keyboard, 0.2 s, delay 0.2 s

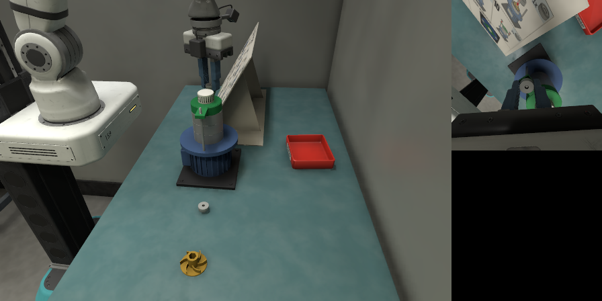R -47 275 684, 0 100 0, 79 0 -61, 24. Base. Camera 491, -2 57 82, 100 3 0

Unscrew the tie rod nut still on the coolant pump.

> q24 x23
